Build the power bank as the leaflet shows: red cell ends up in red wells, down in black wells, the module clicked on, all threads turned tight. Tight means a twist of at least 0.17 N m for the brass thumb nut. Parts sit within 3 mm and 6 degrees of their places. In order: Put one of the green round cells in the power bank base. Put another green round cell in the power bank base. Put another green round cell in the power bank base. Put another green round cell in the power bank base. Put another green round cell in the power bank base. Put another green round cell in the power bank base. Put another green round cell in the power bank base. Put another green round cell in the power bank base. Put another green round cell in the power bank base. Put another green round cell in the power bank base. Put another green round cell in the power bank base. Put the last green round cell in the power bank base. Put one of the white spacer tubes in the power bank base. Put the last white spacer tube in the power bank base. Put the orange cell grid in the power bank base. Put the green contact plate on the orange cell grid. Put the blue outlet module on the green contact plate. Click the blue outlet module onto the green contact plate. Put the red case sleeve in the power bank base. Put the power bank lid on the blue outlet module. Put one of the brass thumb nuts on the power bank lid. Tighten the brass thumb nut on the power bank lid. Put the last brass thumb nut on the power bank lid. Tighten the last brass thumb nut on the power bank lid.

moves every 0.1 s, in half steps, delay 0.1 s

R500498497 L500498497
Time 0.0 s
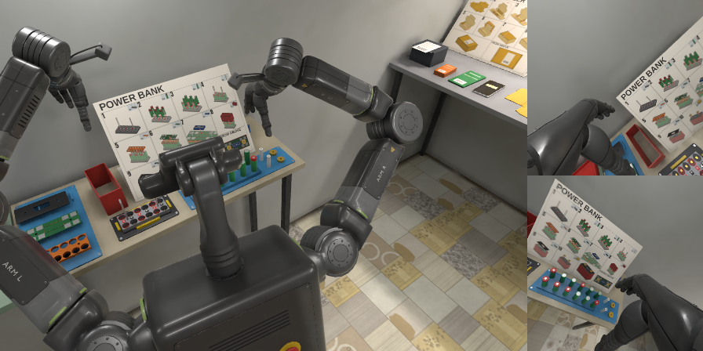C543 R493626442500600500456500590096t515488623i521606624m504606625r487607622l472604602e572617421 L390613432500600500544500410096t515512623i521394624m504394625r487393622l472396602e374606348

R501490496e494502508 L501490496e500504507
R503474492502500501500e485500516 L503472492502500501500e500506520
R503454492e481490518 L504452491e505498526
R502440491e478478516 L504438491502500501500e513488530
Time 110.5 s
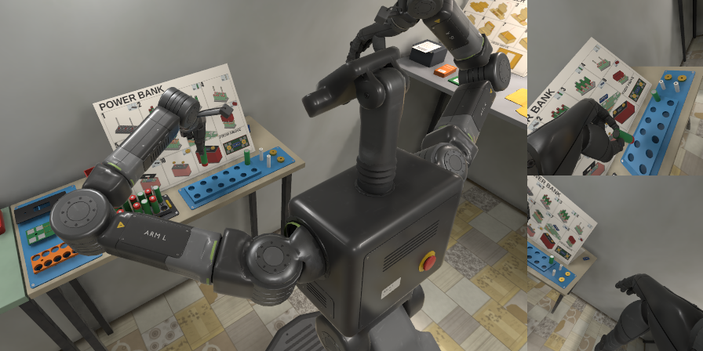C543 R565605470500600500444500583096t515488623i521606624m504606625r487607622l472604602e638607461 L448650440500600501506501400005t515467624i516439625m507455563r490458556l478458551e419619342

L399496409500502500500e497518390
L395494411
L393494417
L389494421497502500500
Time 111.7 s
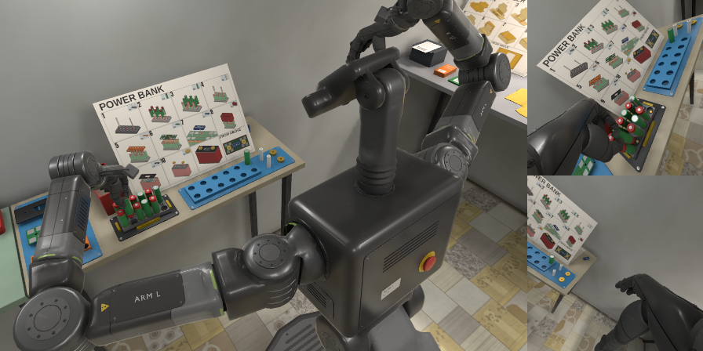C543 R565605470500600500444500583096t515488623i521606624m504606625r487607622l472604602e638607461 L406666408500600499504499400005t515467624i516439625m507455563r490458556l478458551e422630309

hold
hold
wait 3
L502496501
hold
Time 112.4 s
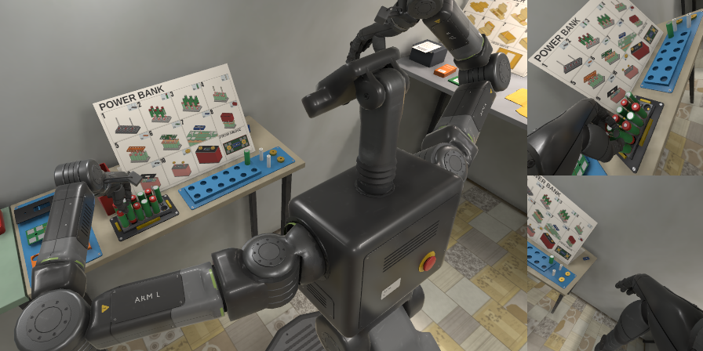C543 R565604470500600500444500583096t515488623i521606624m504606625r487607622l472604602e638606461 L406668408500600500504500400005t515467624i516439625m507455563r490458556l478458551e422630309

hold
L503498500
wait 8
L501498498
L500500497
L501504496
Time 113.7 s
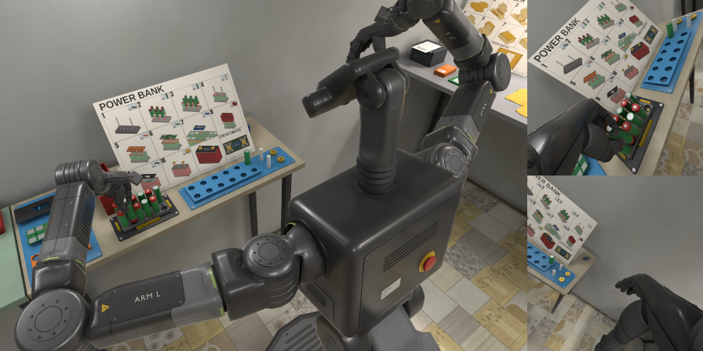C543 R565604470500600500444500583096t515488623i521606624m504606625r487607622l472604602e638606461 L406668408500600500504500400005t515467624i516439625m507455563r490458556l478458551e422630309

L501506498
L503508500e500494500
L503510500
L501508498
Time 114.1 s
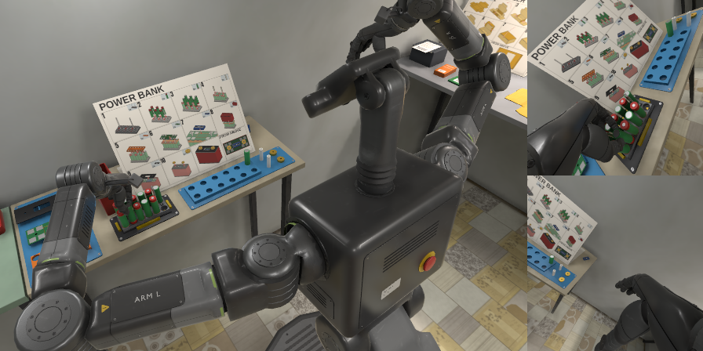C543 R565604470500600500444500583096t515488623i521606624m504606625r487607622l472604602e638606461 L407670408500600500504500400005t515467624i516439625m507455563r490458556l478458551e422629309

L501508498
hold
hold
hold
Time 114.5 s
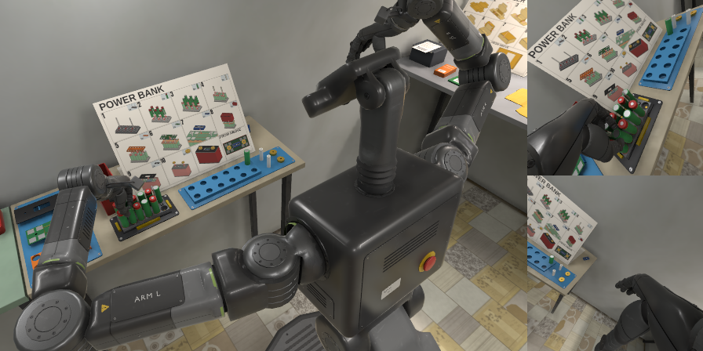C543 R565605470500600500444500583096t515488623i521606624m504606625r487607622l472604602e638606461 L406671408500600500504500400005t515467624i516439625m507455563r490458556l478458551e422629308

L501498498t501490497i502510497r500499499
Lt500497499i500503499r500499500
Lt500501500i500499500r500501500
L500496500t500501500i500499500r500501500
L500480500t500502500i500499500
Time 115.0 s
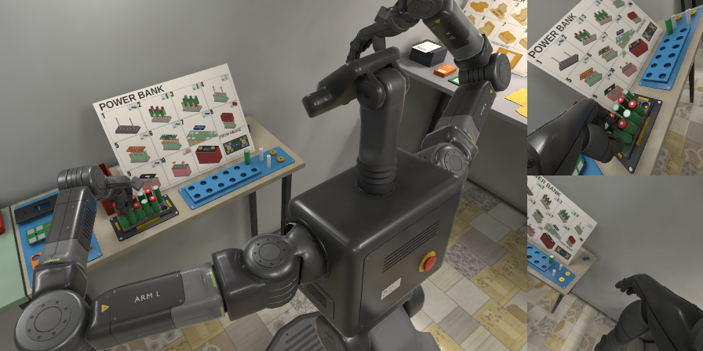C543 R565604470500600500444500583096t515488623i521606624m504606625r487607622l472604602e638606461 L406671408500600500504500400007t515469624i515438625m507455563r490458556l478458551e422629308

L503460500t500501500
L503436500
L508426503t500502500i500498500m500500502r500500502l500501501
L537440528i499497500m500501505l500502503
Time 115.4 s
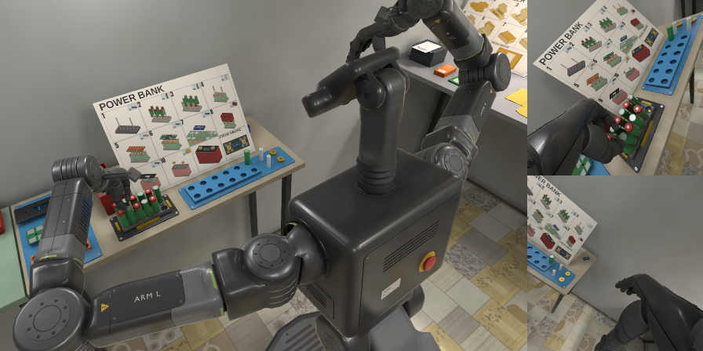C543 R565604470500600500444500583096t515488623i521606624m504606625r487607622l472604602e638606461 L407661408500600500504500400009t515470624i515437625m507455563r490458556l478458551e421628310

L569460555t500502500m500501504r500501506l501502506
L593486575500500500500i500498500m499501507r500501504l501501503e485486559
L600498580t500501500m499500505e487484570
L603506583500498500500r500500502l500500502
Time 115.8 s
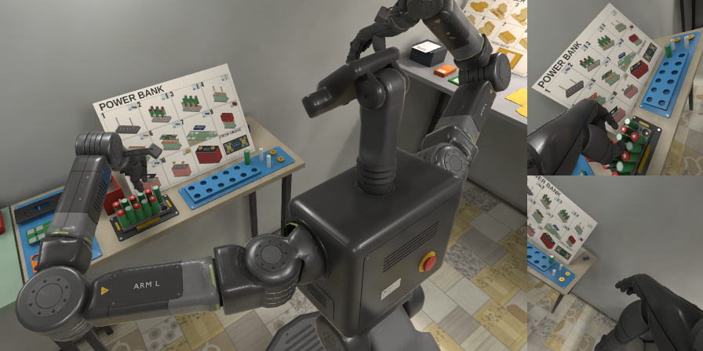C543 R565605470500600500444500583096t515488623i521606624m504606625r487607622l472604602e638607461 L423657421500600500504500400012t514472624i515433625m506457570r490459561l479460555e419625321

L603508580m500500502
L601512579m500500502r500500502
L601510579m500500502r500500502l500500502e503490600
L601510579503498500500m500500502r500500502e510486603
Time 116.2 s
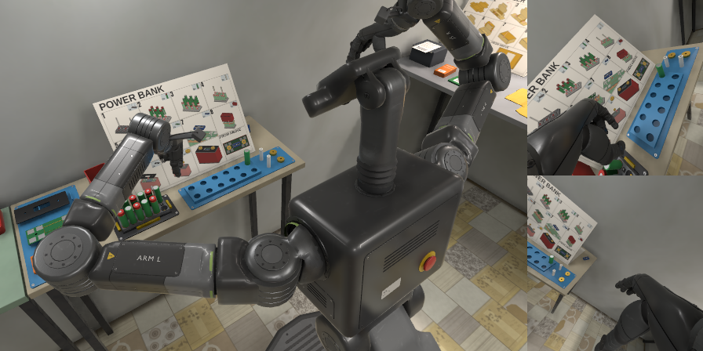C543 R565605470500600500444500583096t515488623i521606624m504606625r487607622l472604602e638606461 L443659437500600499505499400012t514472624i515433625m506457572r490459564l478460558e418623340

L603508580r500500502e518484606
L603510580500498500500l501501501
L603510580500498500500
L601512579
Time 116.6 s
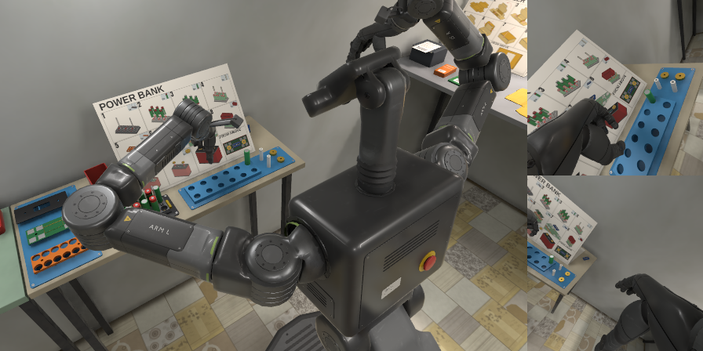C543 R565605470500600500444500583096t515488623i521606624m504606625r487607622l472604602e638606460 L463661454500600499506499400012t514472624i515433625m506457574r490459566l479461559e423621362

L598512576
L586518565e550500590
L570530553503498500500e546506575
L538540529e524514538
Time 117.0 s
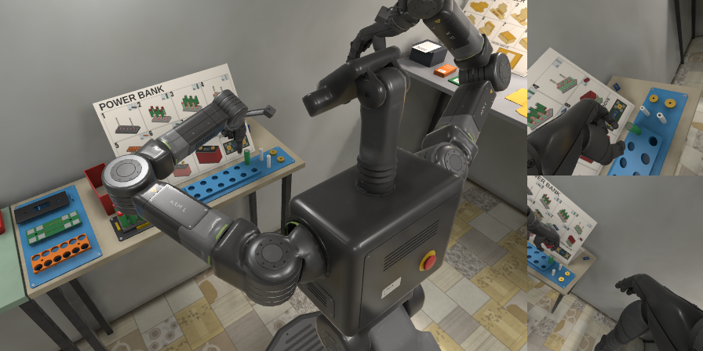C543 R565605471500600500444500583096t515488623i521606624m504606625r487607622l472604602e638606460 L481666468500600500507500400012t514472624i515433625m506457574r490460566l479461560e433621381

L516548509
L500532497
L498512496
hold
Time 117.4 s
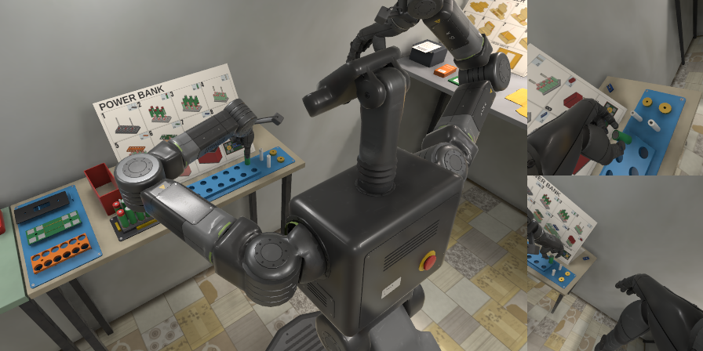C543 R565605470500600500444500583096t515488623i521606624m504606625r487607622l472604602e638606461 L483672469500600500508500400012t514472624i515433625m506457574r490460566l479461560e434625383

hold
hold
hold
hold
L496498495
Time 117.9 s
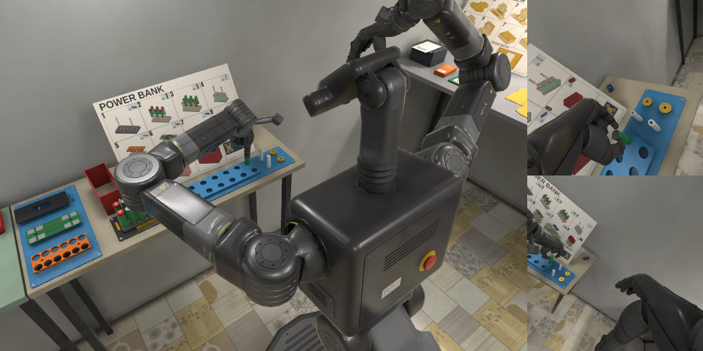C543 R565605471500600500444500583096t515488623i521606624m504606625r487607622l472604602e638606460 L483672469500600500508500400012t514472624i515433625m506457574r490460566l479461560e434625383

hold
hold
L500498497
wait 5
Lt501496500i500504500
hold
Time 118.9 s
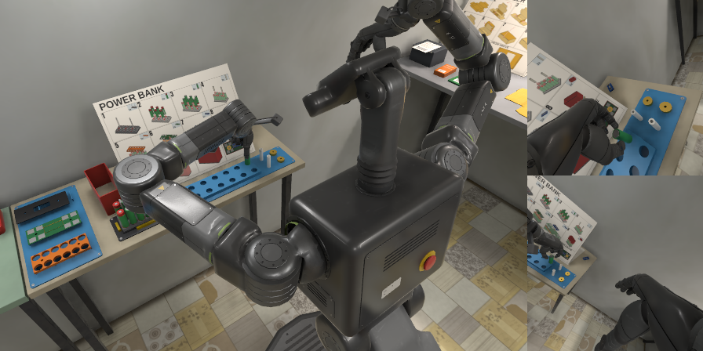C543 R565605471500600500444500583096t515488623i521606624m504606625r487607622l472604602e638606461 L482673469500600500508500400011t515472624i515434625m506457574r490460566l479461560e434625382

Li500504500
L498498499t500497500i500504500
Lt500497500i500505500
Lt500501500i500501500
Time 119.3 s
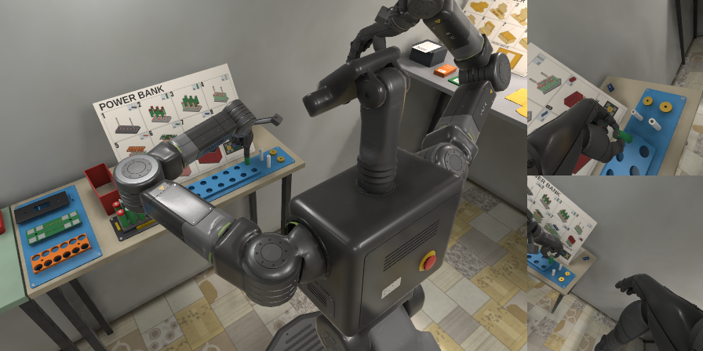C543 R565605471500600500444500583096t515488623i521606624m504606625r487607622l472604602e638606460 L482673469500600500508500400006t515468624i515438626m506457574r490460566l479461560e434625382

Lt501496499i501505498l500500499
Lt501490497i502510496m500500497r500500497l500500497
Lt501486496i502513496l501500497
Li502511496m500500497r500500497
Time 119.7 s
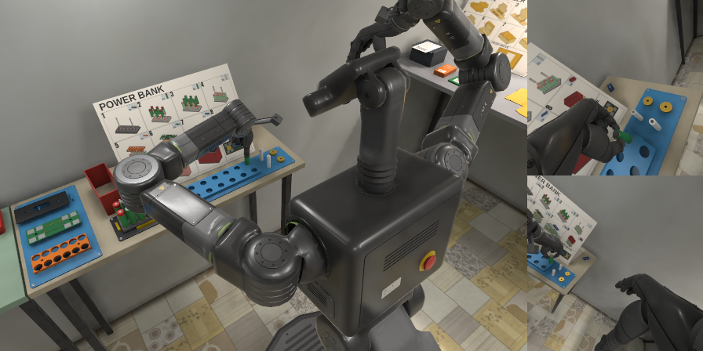C543 R565605471500600500444500583096t515488623i521606624m504606625r487607622l472604602e638606461 L482673469500600500508500400005t515468624i516440625m506457572r490460563l479461557e434625382

Lt501486496i501512496m500500497r500500497l501499497
Lm500500497
Lm500500497r500500497
Li502512496m500500497r500500497l500500498
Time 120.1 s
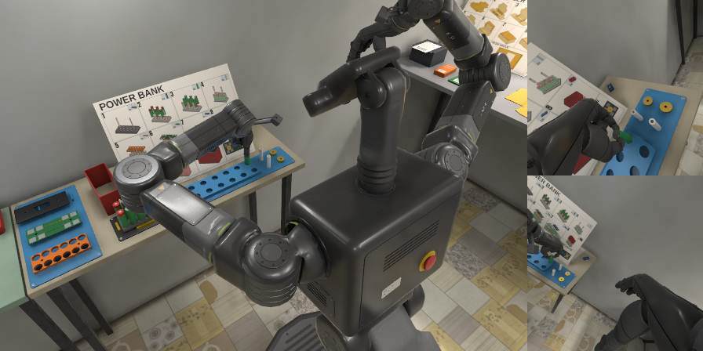C543 R565605471500600500444500583096t515488623i521606624m504606625r487607622l472604602e638606460 L482673469500600500508500400004t515468624i516440625m506457568r490460560l479460554e434625382

L500496497
Lm500500497r500499497l500500498
L500480497
L500458497
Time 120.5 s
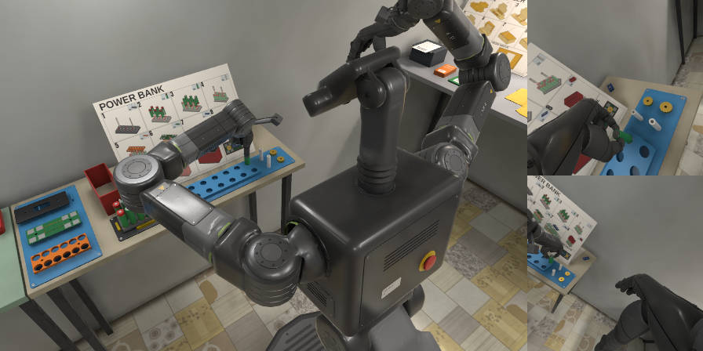C543 R565605471500600500444500583096t515488623i521606624m504606625r487607622l472604602e638606460 L482672469500600500508500400005t515468624i516440625m506456565r490459558l479460552e434625382

L500428497m500499498r499499499l500499499
L501404498500500500500
L483402482
L449422454500502500500m500499499r500498499l500499499e473466450
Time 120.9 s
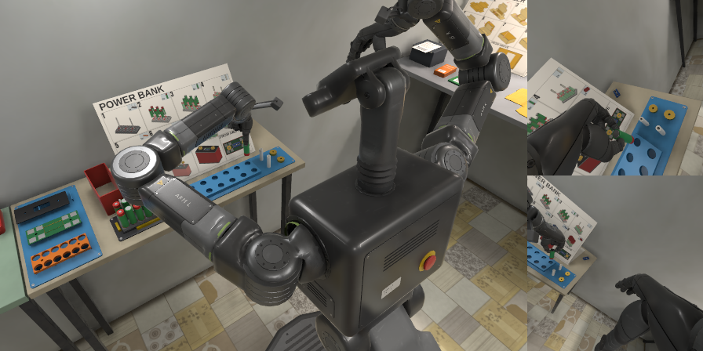C543 R565605471500600500444500583096t515488623i521606624m504606625r487607622l472604602e638606460 L482656468500600500508500400005t515468624i516440625m507456563r490458556l478459551e434617382

L417452427e453484417
L398474413500502500500e443500392
L394490408e448514386
L394494408498502499500e458516386
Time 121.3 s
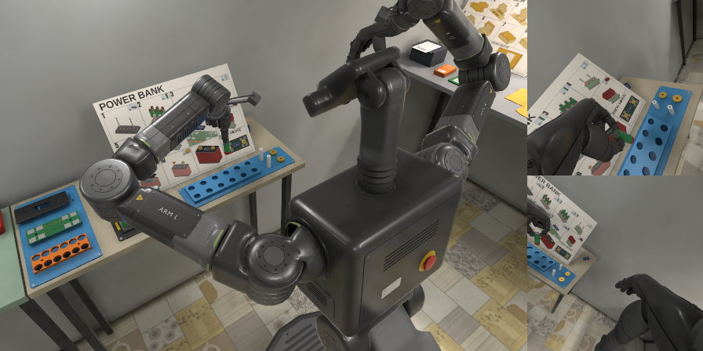C543 R565605470500600500444500583096t515488623i521606624m504606625r487607622l472604602e638606461 L463649453500600501506501400005t515468624i516440625m507455563r490457556l478458550e424616362

L396494409
L396494409500502500500
L394494408500502500500
L393496407499502502500
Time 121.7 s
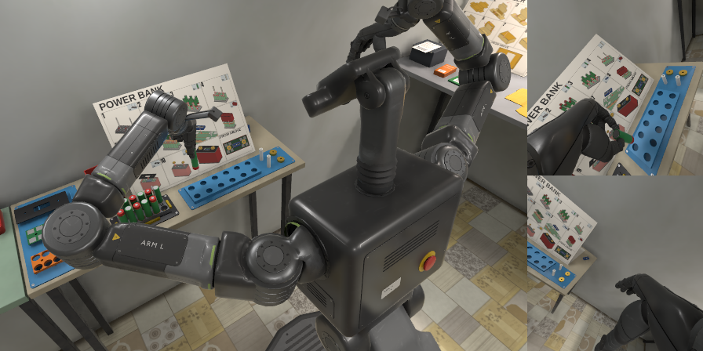C543 R565605470500600500444500583096t515488623i521606624m504606625r487607622l472604602e638607460 L442649435500600501505501400005t515468624i516440625m507455562r490457556l478458550e418621339

L401504415e501516403
L419522429e505514416
L444544451500502500500
L474566475
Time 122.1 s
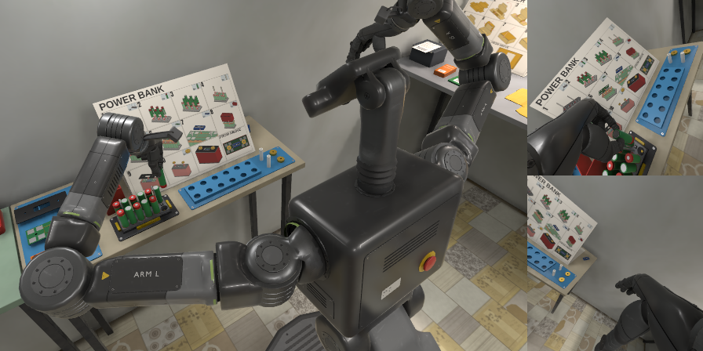C543 R565604470500600500444500583096t515488623i521606624m504606625r487607622l472604602e638606460 L426653421500600500504500400005t515468624i516440625m507455562r490457556l478458550e419624322

L495574494
L502572501
L503554500
L501526498
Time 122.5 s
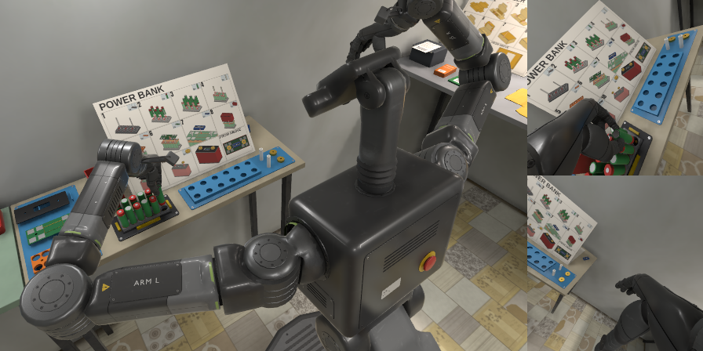C543 R565605470500600500444500583096t515488623i521606624m504606625r487607622l472604602e638606460 L425667420500600500504500400005t515468624i516440625m507455562r490457556l478458550e419629319

hold
hold
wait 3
L504496501
hold
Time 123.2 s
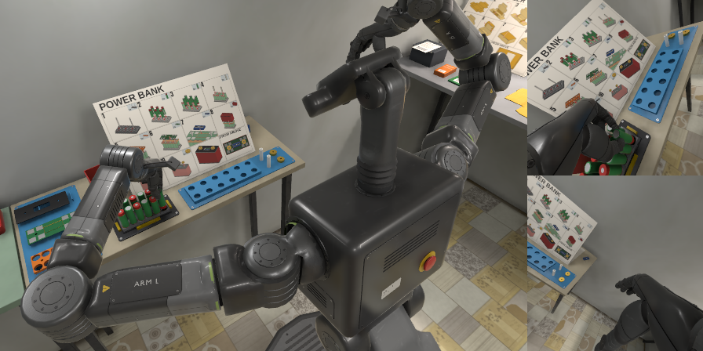C543 R565605470500600500444500583096t515488623i521606624m504606625r487607622l472604602e638606460 L425668420500600500504500400005t515468624i516440625m507455562r490457556l478458550e419629319

hold
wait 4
L500500497
L501502496
L499506494
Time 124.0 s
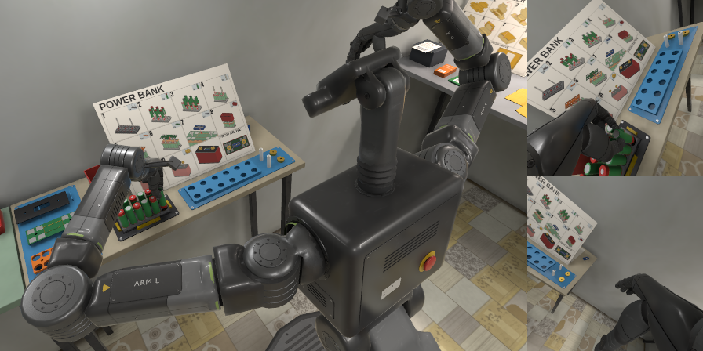C543 R565605470500600500444500583096t515488623i521606624m504606625r487607622l472604602e638606460 L425668420500600500504500400005t515468624i516440625m507455562r490457556l478458550e419629319

L500508497
L501510498
L501508498
L501508498
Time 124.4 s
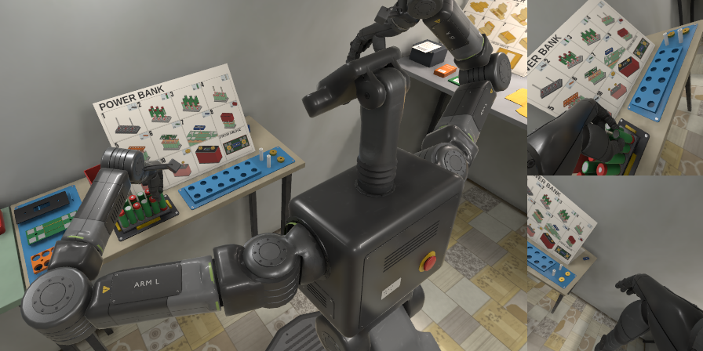C543 R565605470500600500444500583096t515488623i521606624m504606625r487607622l472604602e638606460 L425670420500600500504500400005t515468624i516440625m507455562r490457556l478458550e419630318

L501506498
L501504498
L501502498
hold
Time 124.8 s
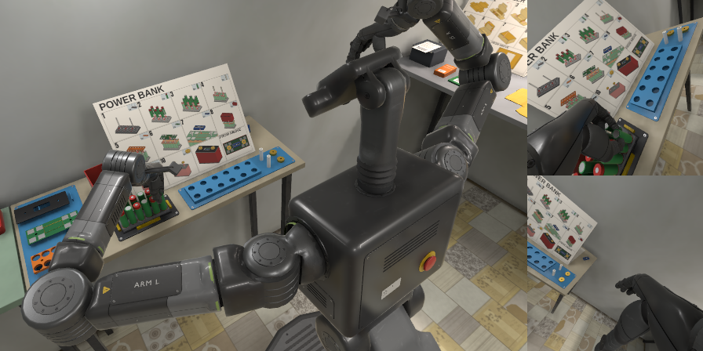C543 R565605470500600500444500583096t515488623i521606624m504606625r487607622l472604602e638606460 L425671420500600500504500400005t515468624i516440625m507455562r490457556l478458550e419630318

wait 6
L501500498t501493498i501506499
Lt500499500i500501500
Lt500501500i500499500
L501498498t500502500i500499499
